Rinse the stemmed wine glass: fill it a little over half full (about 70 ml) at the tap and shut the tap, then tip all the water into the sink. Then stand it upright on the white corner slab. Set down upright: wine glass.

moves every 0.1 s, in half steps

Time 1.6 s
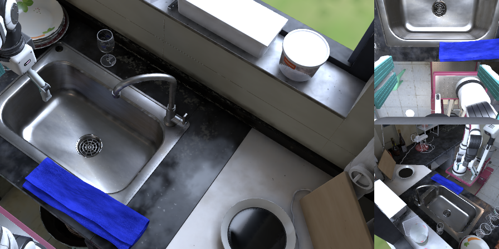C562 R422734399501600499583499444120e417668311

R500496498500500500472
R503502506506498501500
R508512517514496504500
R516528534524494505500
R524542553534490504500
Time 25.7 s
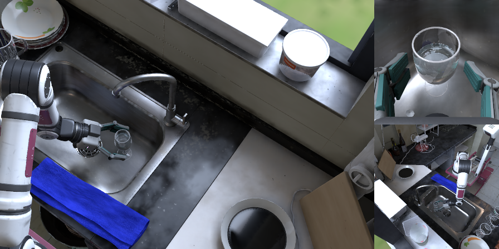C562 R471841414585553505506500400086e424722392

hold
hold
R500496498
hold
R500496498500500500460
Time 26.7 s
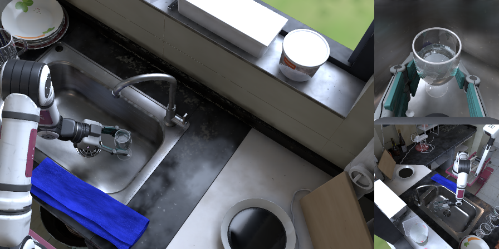C562 R471841415585553505506500400051e424722392

R500488498
R500472498
R500462498
R498462498
R498472498
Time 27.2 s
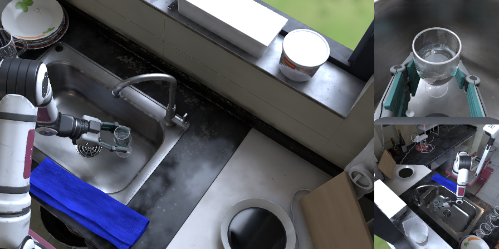C562 R471834414584553506507500400051e424717389

R500484498
hold
hold
hold
R494488499506504499500
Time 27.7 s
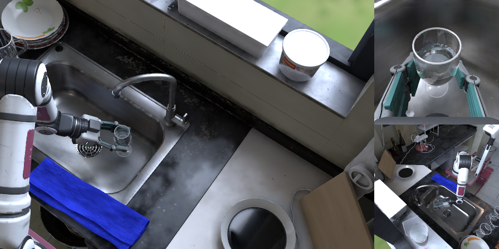C562 R471833414585553505506501400051e424716389

R486476500514508500500
R476462501522514499500
R472454500531518496500
R472454500535520494500
R476460499535522494500
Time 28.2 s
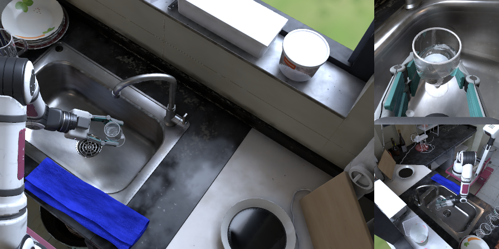C562 R464823415587549506491527404051e420710385

R480470500537520495500
R484476500537518493500
R484478500537520493500
R484478500537518495500
R486478498537518493500
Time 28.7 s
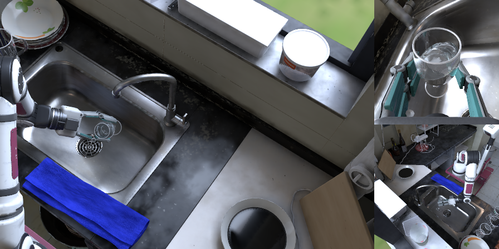C562 R459818415591542506478559423051e414709384

R486478498539518493500
R486480498539516493500
R486480500539514495500e488502500
R490480499539514495500
R492482499541516495500
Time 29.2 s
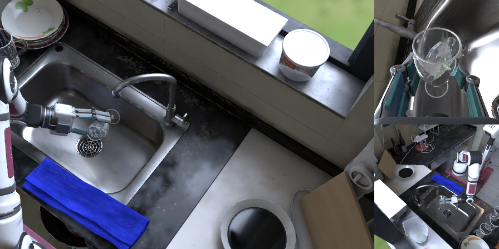C562 R456813416594534507472584454051e409709384

R494484497539514495500
R496486498539514495500
R500486498541514497500
R500488498541512497500
R500488498541512495500
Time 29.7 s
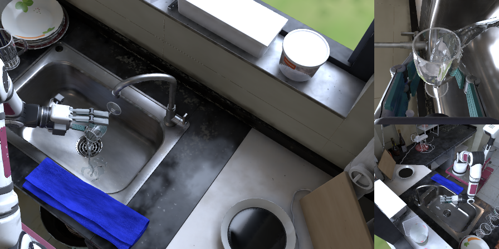C562 R455811415596528507472596493051e406710384

R500488498541512495500
R500486498541512497500
R500486498541510497500
R500488500541510497500
R500488498541510497500
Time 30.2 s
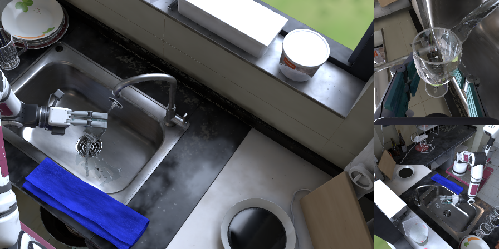C562 R455808416597523506476591534051e403710384

R500488498543510497500
R500488498541508497500
R500488498537508497500
R500488498533506496500
R500490498525504497500
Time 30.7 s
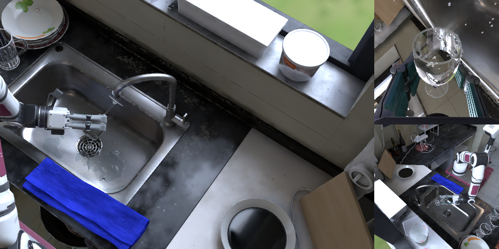C562 R455806416598518507482574564051e400711384

R500492498516504498500
R500494498508502499500
hold
hold
hold
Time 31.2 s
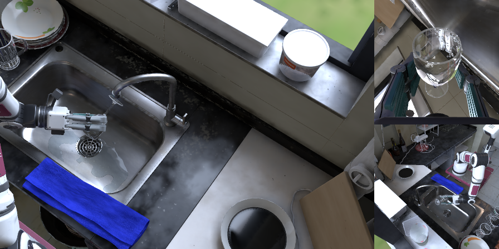C562 R455806416598517507483571568051e400712384

R516492488490498503500
R535488476475496503500
R559480465461492503500
R576476455449490506500
R585474448441488507500
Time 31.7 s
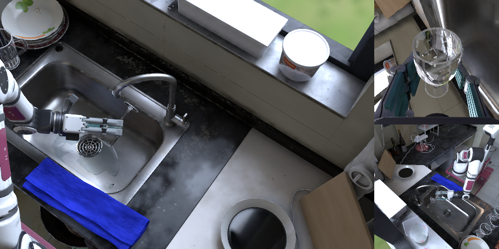C562 R470802407597523506477589539051e407704380

R590472445437484506500
R592472445437482506500
R592472445437482504500
R592472445437482504500
R592470445437480506500
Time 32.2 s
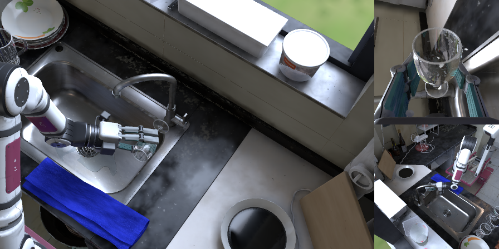C562 R495796392595532506470593477051e422693369

R592470445437478506500
R592472445439478506500
R592472445439476506500
R591472451441474505500
R596478460439472506500
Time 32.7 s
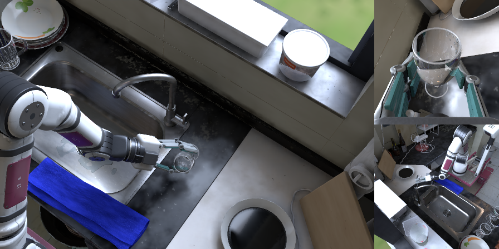C562 R521789378591541506478560423051e434684356

R598484472441472507500
R602490487443472507500
R605496499443470507500
R608500505444468509500
R602502507451470508500
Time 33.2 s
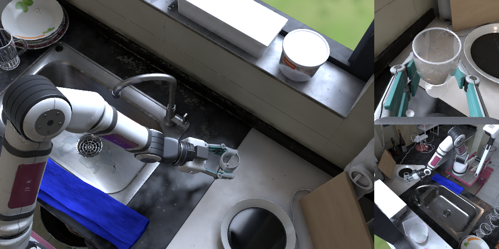C562 R550789376586552505500510400051e444687356

R582516504469482504500
R556532501490494501500
R532536500
R516530498
R506514501
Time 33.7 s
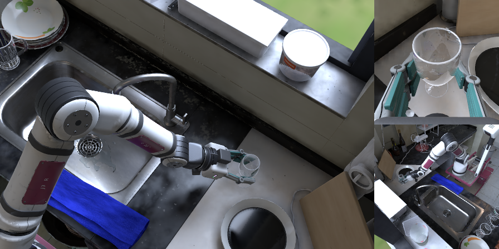C562 R562797376585553505506500400051e455696361

hold
R498496500
hold
hold
hold
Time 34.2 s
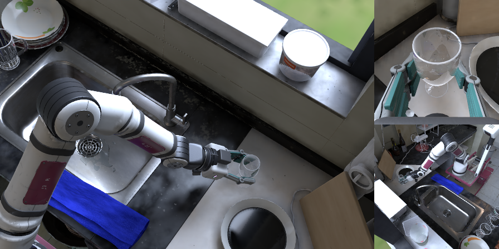C562 R562798376585553505506500400051e456696362

R498496500
R496496501
hold
hold
hold
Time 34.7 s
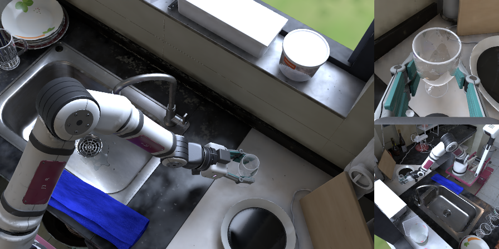C562 R561798376585553505506501400051e455696362

R500498498
R498502498
R498504498
R498502498
R500502498
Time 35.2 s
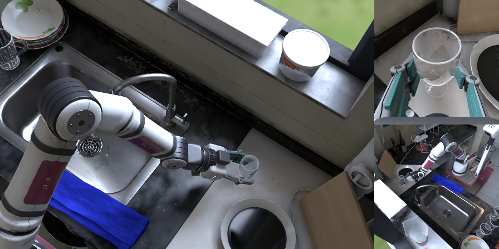C562 R561799376585553505506501400051e456697362

R500502500
R498502500
R498502500
R498504498
R498496498
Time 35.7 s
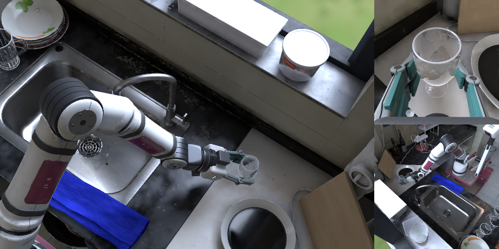C562 R562800376585553505506500400051e457698363

hold
R498496498500500500500
hold
hold
R500496500
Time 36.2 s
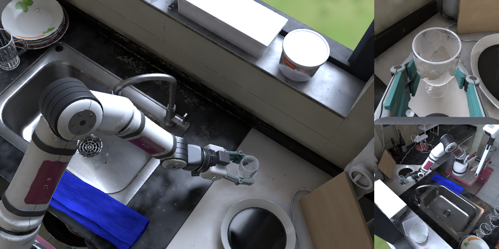C562 R561800376585553505506500400051e457697362

R500496500500500500538
hold
hold
R498496498
hold
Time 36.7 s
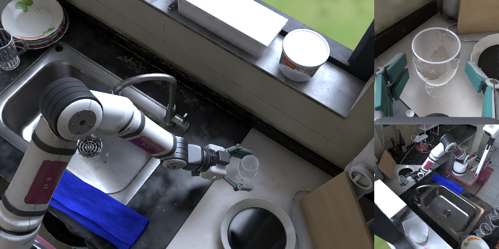C562 R561800376585553505506500400089e457698363

hold
R492492499
R480484498
R462472495
R444460495
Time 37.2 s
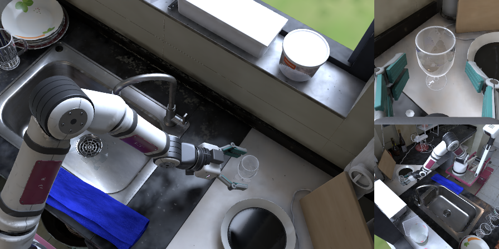C562 R555796376585553505506500400089e453694361

R432446496
R432434496
R440432495
R450434496
R466448498
